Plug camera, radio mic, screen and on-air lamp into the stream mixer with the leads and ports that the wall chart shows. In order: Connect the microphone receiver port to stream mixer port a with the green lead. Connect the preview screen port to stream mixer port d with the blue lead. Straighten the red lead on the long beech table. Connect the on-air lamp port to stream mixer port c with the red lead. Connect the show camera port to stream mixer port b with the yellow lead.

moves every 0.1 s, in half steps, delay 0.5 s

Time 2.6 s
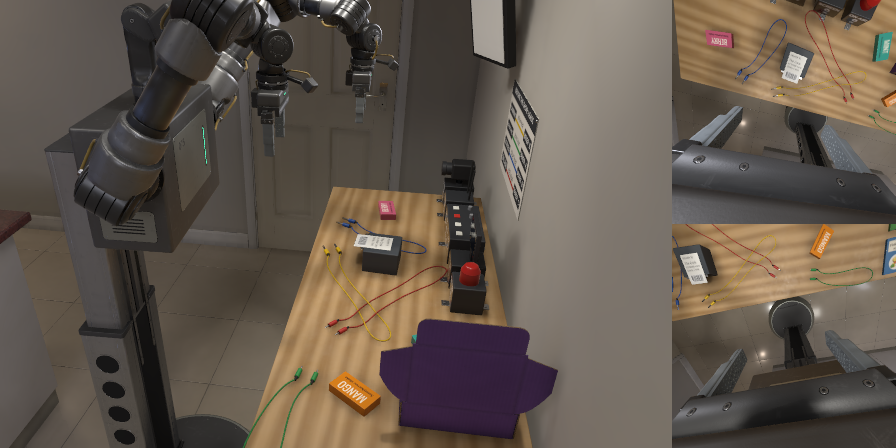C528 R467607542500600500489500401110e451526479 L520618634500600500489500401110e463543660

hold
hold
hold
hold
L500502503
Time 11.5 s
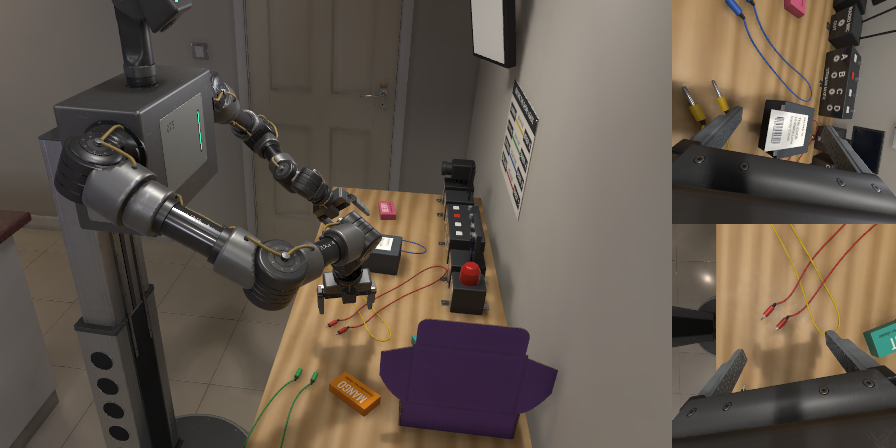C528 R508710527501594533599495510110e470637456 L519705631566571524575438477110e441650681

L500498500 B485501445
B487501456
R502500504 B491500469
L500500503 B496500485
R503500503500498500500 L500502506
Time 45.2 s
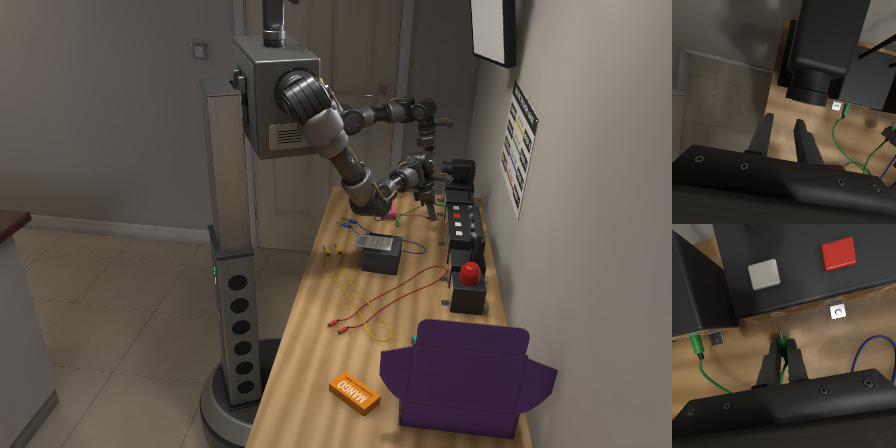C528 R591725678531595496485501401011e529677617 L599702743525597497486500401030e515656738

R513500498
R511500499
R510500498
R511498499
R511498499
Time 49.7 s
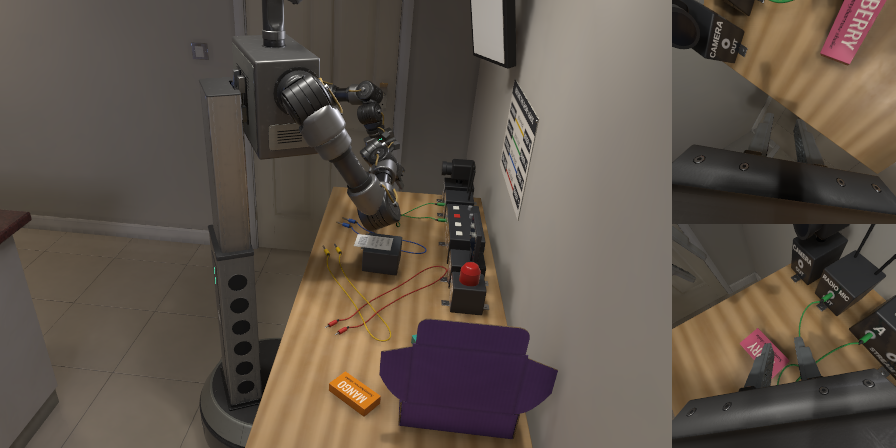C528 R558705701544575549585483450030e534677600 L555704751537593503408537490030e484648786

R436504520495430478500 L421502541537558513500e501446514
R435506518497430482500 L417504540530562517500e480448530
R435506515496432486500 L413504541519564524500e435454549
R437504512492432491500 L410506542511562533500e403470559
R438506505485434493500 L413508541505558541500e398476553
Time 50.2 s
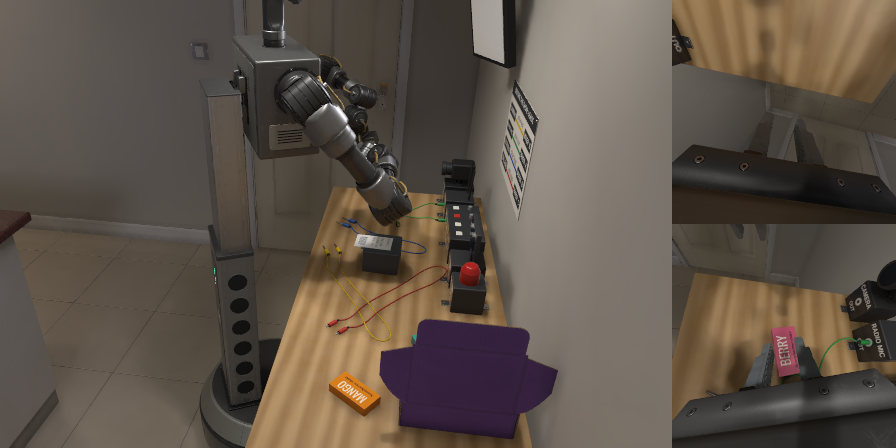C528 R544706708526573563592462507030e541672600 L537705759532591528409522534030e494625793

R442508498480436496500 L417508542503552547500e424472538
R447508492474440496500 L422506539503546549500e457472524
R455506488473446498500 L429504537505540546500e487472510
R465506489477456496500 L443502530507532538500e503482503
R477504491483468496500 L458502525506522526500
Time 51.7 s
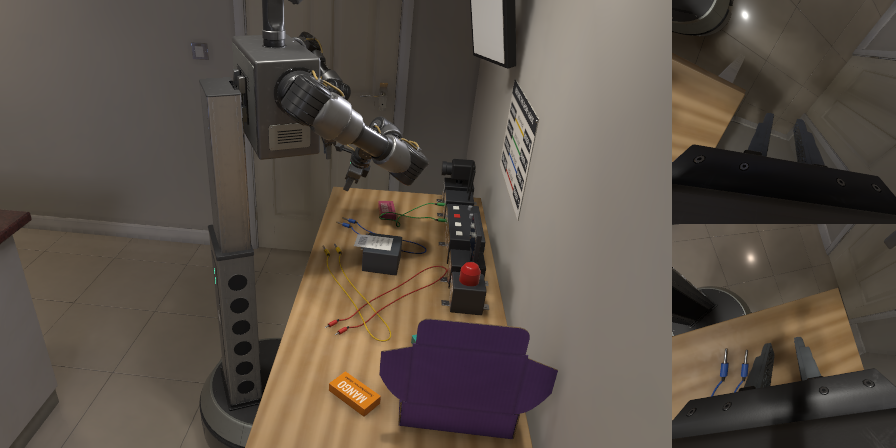C528 R515709710473588540526467591030e555651625 L497708780501596527478474594030e475608807

L502496494 B482501436
B483501438
R500500503500502500500 B485501446
B489501461
R500500503500500500500 B493500479
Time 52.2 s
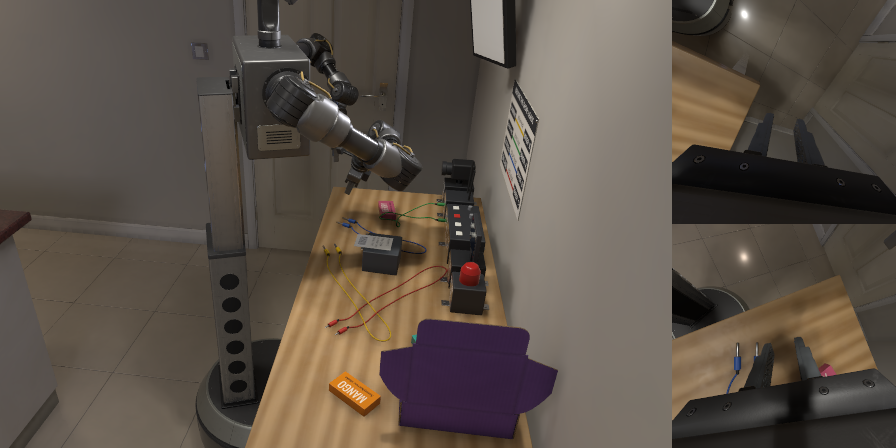C528 R517709701477588542537467587030e548651614 L508708772505596527489474596030e485608803

R500500503 L499502502
L497502503
hold
R499500502
hold
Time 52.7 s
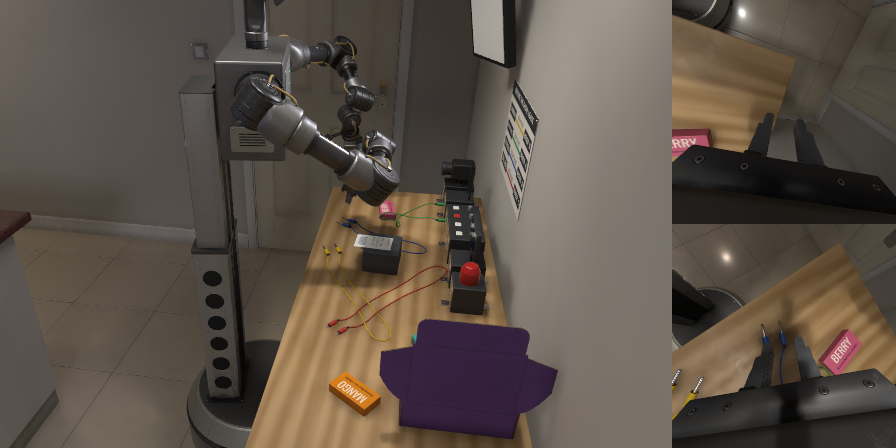C528 R518709683487587547553467578030e530652592 L522708756510596526507474596030e508608789

R498500499
hold
hold
hold
L498500499495508509500
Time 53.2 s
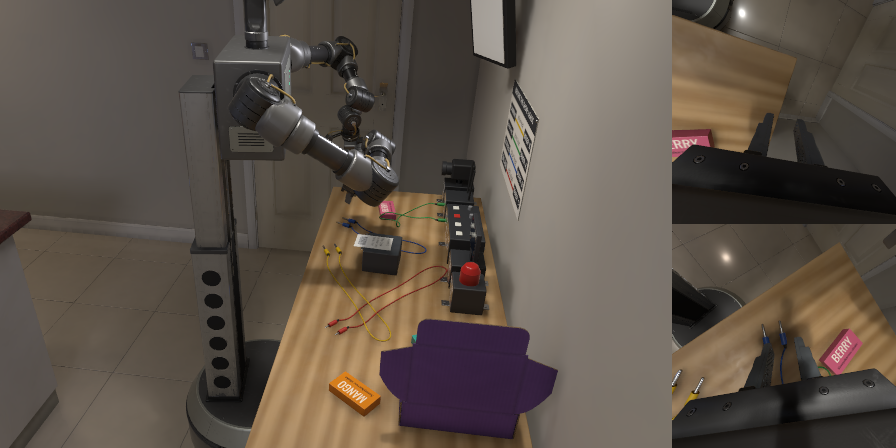C528 R518709684486587546553467578030e529652591 L522708756510596525507474596030e509608789

L495500496490516518500
L491500495485524530500
L488500495485530537500
L490500497485534542500
L490500497488536542500
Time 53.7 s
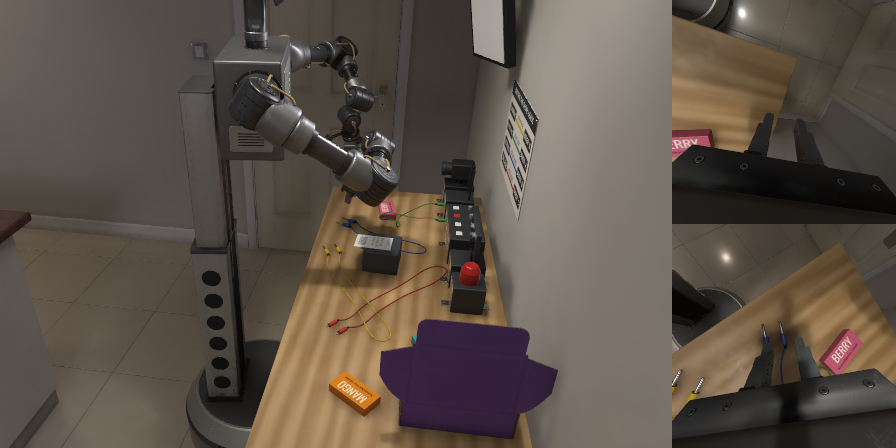C528 R517709684486587546553467578030e529652591 L522708756510596525507474596030e509608789

L491500498492530535500
L493498499495522525500
L494498500498512514500
hold
hold
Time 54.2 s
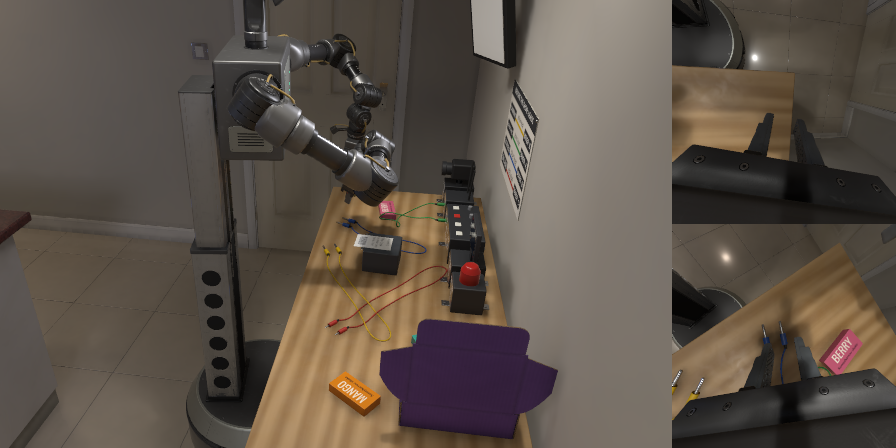C528 R517709684486588546553467578030e529652591 L520708755486598515535491593030e507606790

L500500500
hold
R498512499495500503500
R495532496487500510500
R490560494476498516500
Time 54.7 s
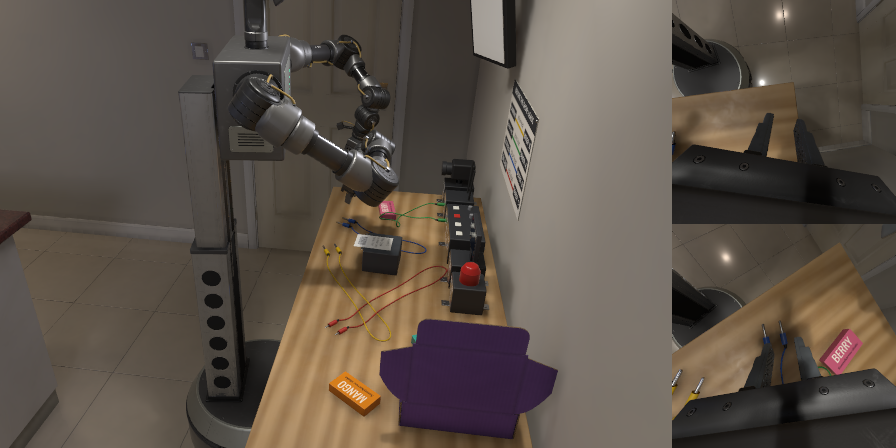C528 R517709684486587546553467578030e529652591 L518708755473595515548500588030e512606786

R486584491465498523500e498482577
R488588492465500523500e493480586
R495576493473500516500
R497560495484500510500
R497548495
R500532497
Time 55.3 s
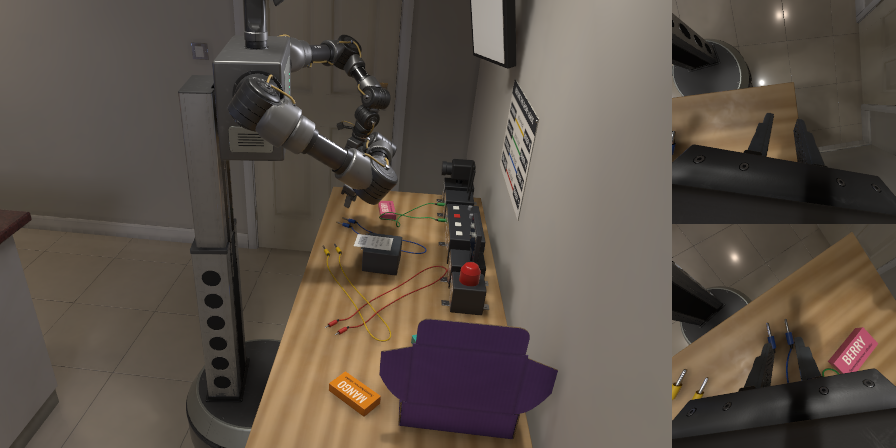C528 R517715683481590539554477581030e528652596 L518708755473595515548500588030e512606786

hold
R500504500
R499500502
hold
hold
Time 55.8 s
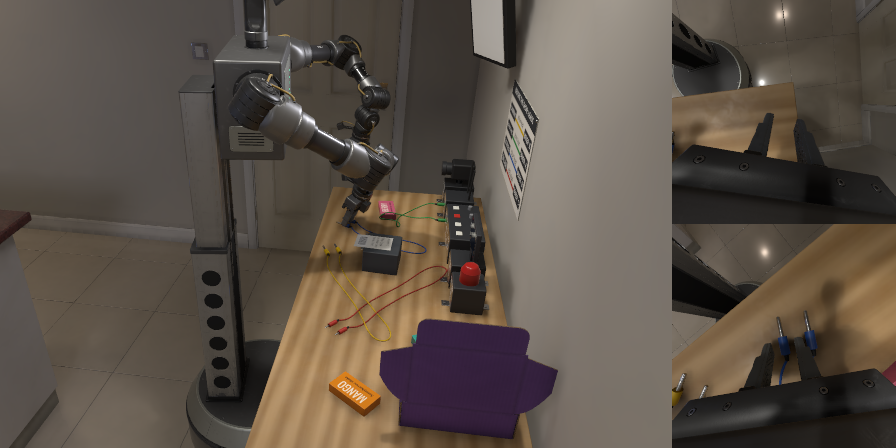C528 R515733682468593521556500583030e525650611 L518708755473595515548500588030e512606786

hold
R500500500500500500470
R500500500
hold
hold
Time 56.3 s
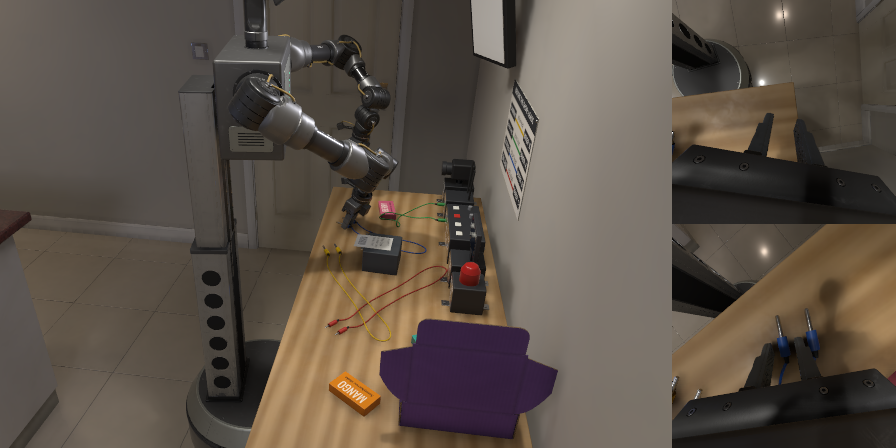C528 R515735682469593521556500583030e525651611 L518708755473595515548500588030e512606786

hold
hold
R500486497
R500464500
R504442485504502495500
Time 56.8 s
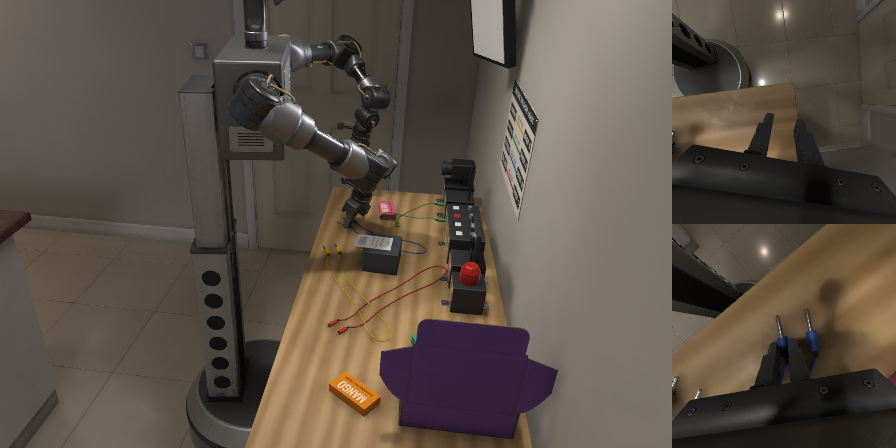C528 R515735682469593521556500583012e524651612 L518708755473595515548500588030e512606786

R513428463512506489500e538482412
R520428433521512484500e542482363 L500502487
R525438406524518481500e529490333 L501504464498500496500
R526448389523520482500e508498323 L502510436498502493500
R527454384519520484500e493494337 L504516412495504490500
R527454384512522486500 L505520395493504489500
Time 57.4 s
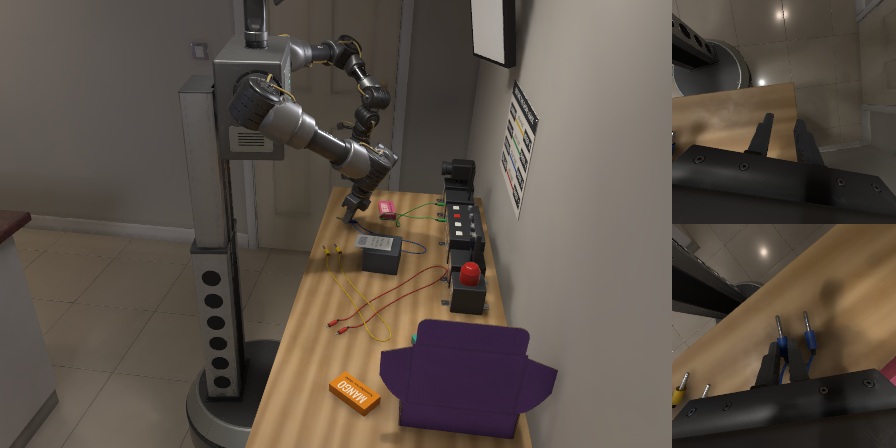C528 R515729681470593522556499583012e527649609 L518708755473595515548500588030e512606786

R529454385506522490500 L503522388493504489500e556528434
R529454385502522494500 L503522385493504489500e556530427
R527456381498522499500 L504524380492504488500e555534416
R524458384496520505500 L506524382492504488500
R520460389491518511500 L504522380492504488500
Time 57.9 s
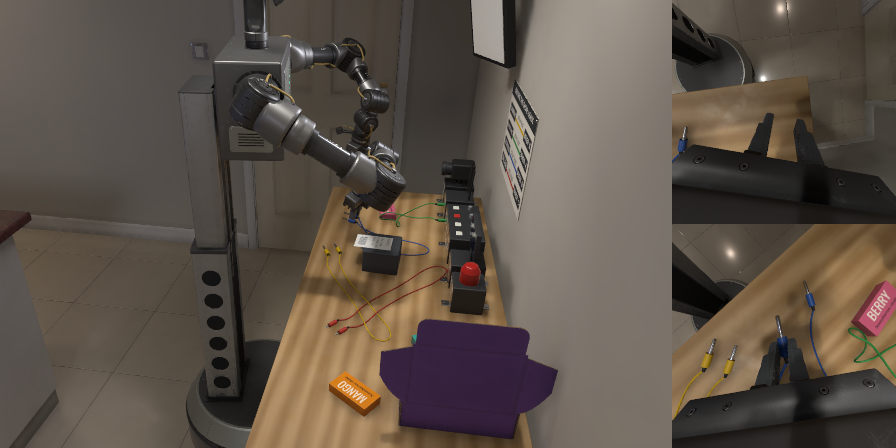C528 R520714660488591540565476572012e532647571 L519710744477596513549500587030e517609781

R516464406490516515500 L505520386493504489500
R510474430491512514500 L504520393493504489500
R508484457494508510500 L505518410495504490500
R504492480 L503514434495504493500
L502508460497502495500
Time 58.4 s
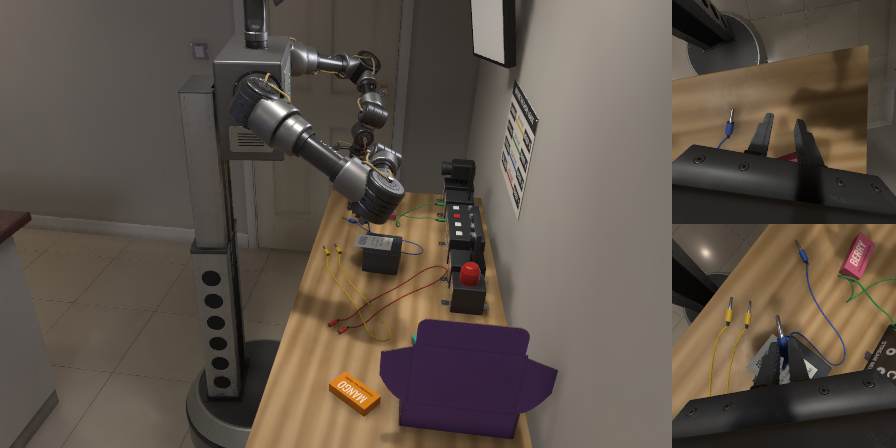C528 R527703631500590543576472559012e526638541 L520716716487599508552500585030e530617762

R499500502 L499504483
L498500496498500499500
hold
hold
hold
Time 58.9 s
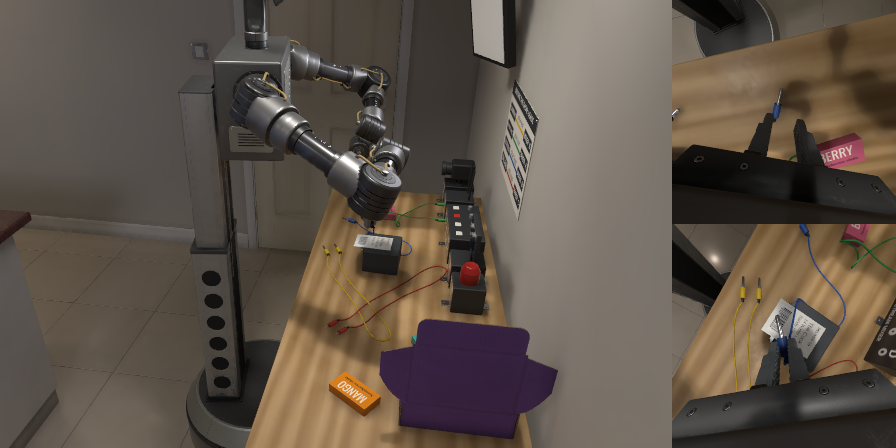C528 R529697616495592538583483553012e523629530 L521721692495600504555499583030e537625742

hold
hold
hold
hold
hold
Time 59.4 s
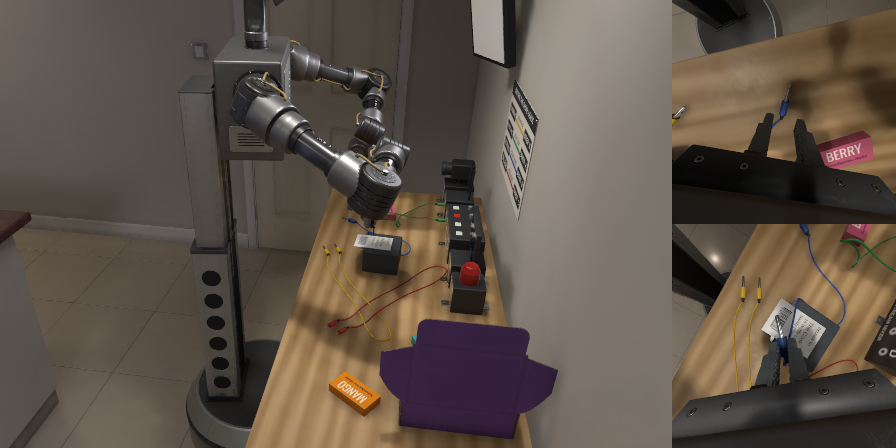C528 R529697616495593538583483553012e523629530 L520721690496600503555500583030e538626741

hold
L502520501
L500540503
L497556503
L499556502500502500500e488534495
L500550500e490528494
L501540498
L498524499
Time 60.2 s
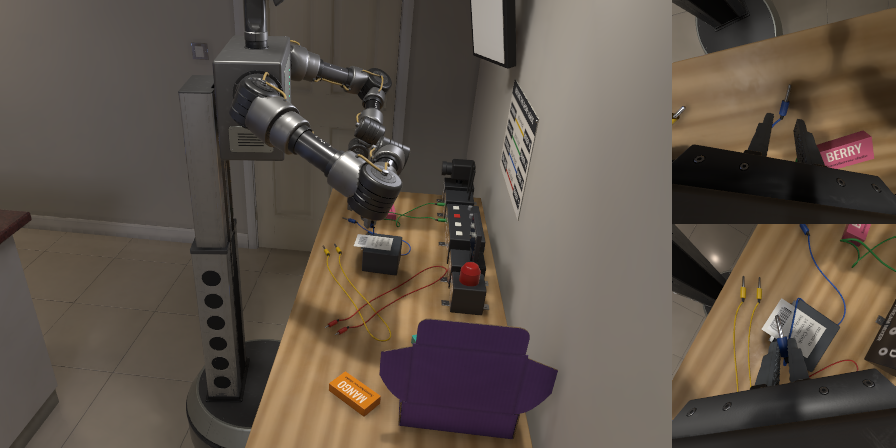C528 R529697616495593538583483553012e523629530 L521722690496600503555500583030e537627741

hold
hold
hold
hold
L500500500500500500470
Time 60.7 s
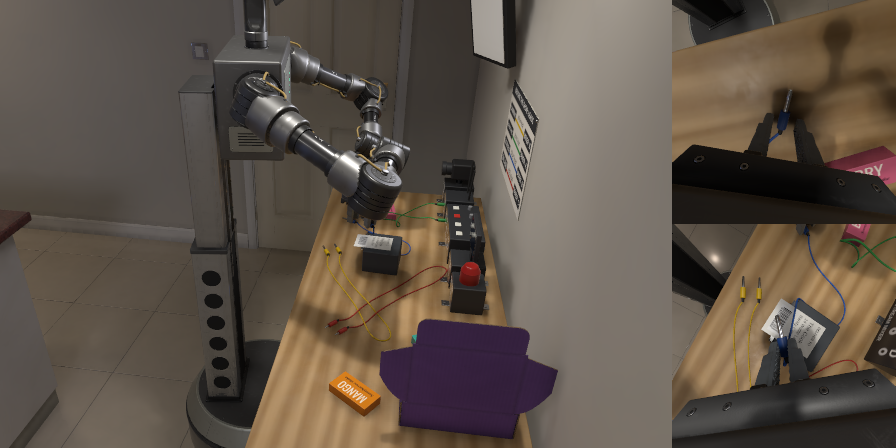C528 R529697616495593538583483553012e523629530 L521735690496600503556500583030e534635740

hold
hold
hold
hold
hold
R505498512503504500500 L500486500
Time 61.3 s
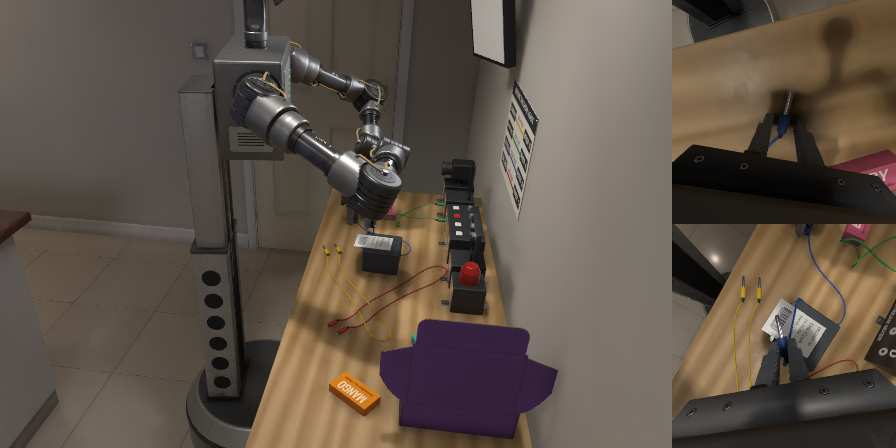C528 R529697616495593538583483553012e523629530 L521736690496600503556500583027e534635740

R517494535507512501500 L500462500
R532490564516522500500 L504432501496490499500
R550486589524532499500 L515408504491474495500
R565480597531542497500 L525398508486456491500
R577474583535550493500 L533398510482440487500
R584472553536554488500 L539412512481432489500e489436566
